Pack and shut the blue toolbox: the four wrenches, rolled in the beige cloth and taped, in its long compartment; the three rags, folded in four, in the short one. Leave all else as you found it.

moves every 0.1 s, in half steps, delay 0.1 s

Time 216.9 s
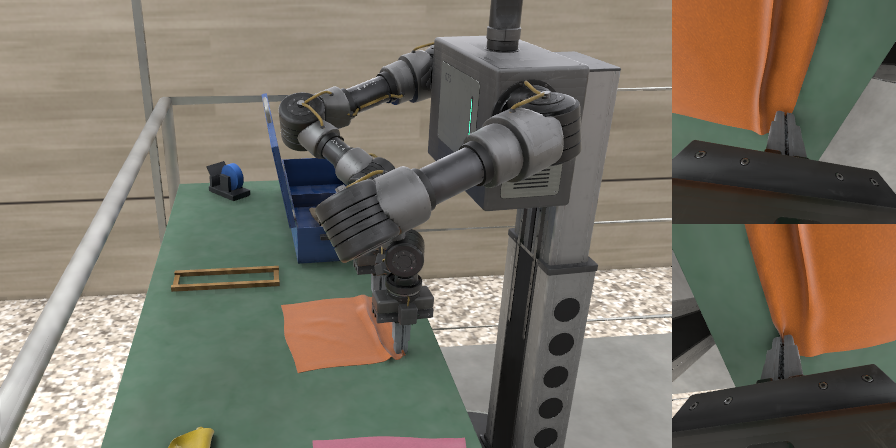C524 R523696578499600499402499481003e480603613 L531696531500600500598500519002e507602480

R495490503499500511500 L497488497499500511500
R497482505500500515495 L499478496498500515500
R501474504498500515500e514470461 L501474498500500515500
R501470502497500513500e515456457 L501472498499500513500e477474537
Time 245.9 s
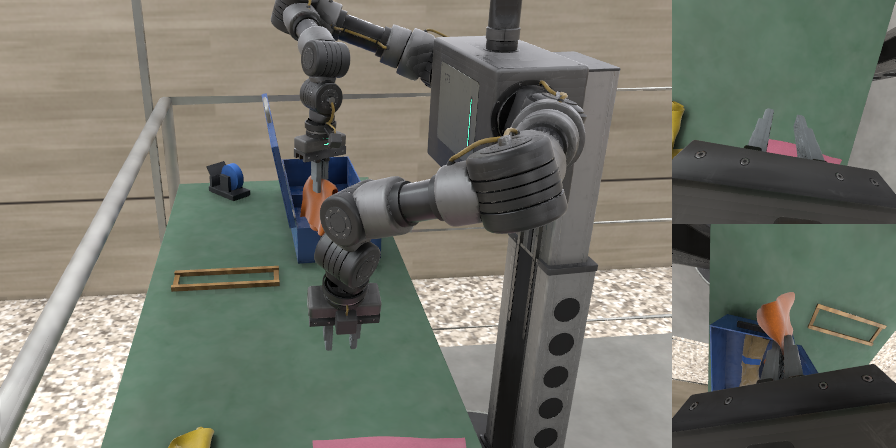C524 R490642612497600499418497443003e475548666 L501664489496594534599500511030e552571437

R495498566501520504500
R493500566501516504500e521492563
R491500567501514504500e528480557
R491502569501512504500e529486561
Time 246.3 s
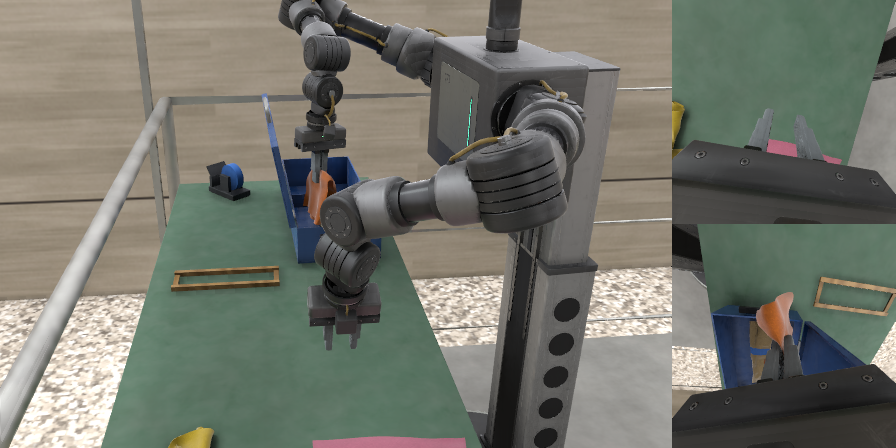C524 R488642626495600499410495456003e479548680 L501664489496594534599500511030e552571437

R492506570502510506500
R491510575502510508500
R489512575502510508500e532500560
R490514573504508507500e540454535
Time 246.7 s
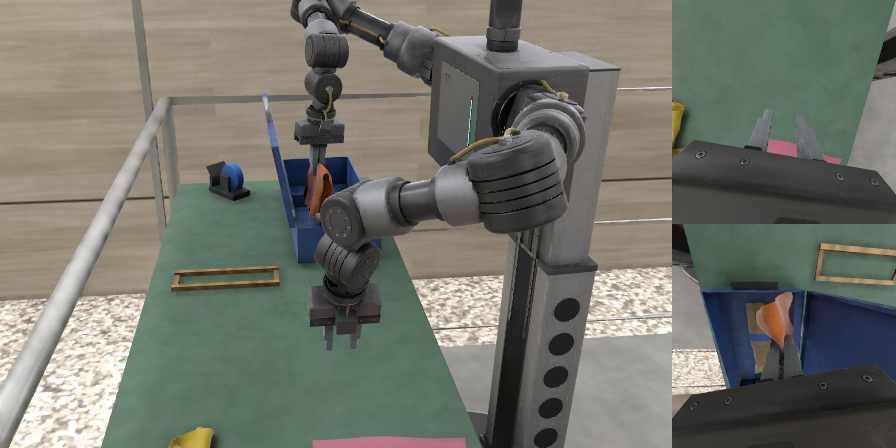C524 R487643641491600501407491463003e485548694 L501664489496594534599500511030e552571437

R491512569504508507500e544432517
R491510569503508510500e543456528
R490512573503508510500e538504558
R490514577502508508500e541546584
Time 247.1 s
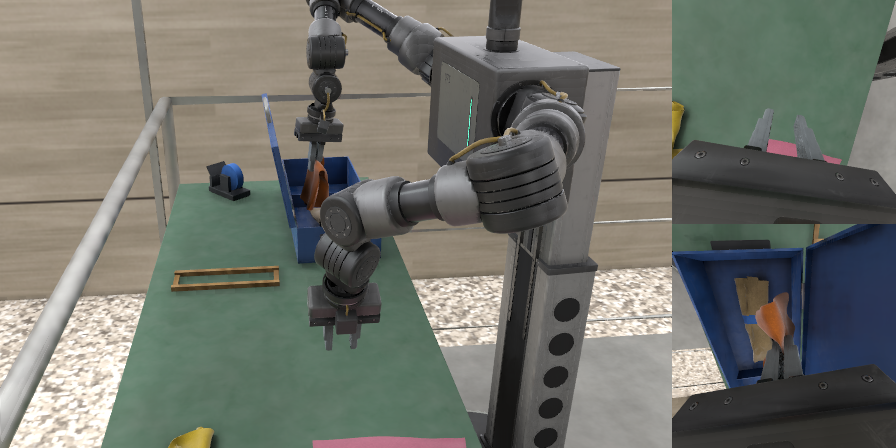C524 R485646656485599503406487469003e494539701 L501664489496594534599500511030e552571437

R488516580502508506500e547568593 L499498504500500500500
R490516577502506506500e553576589
R493512574504506507500e557570580
R492508570503506505500
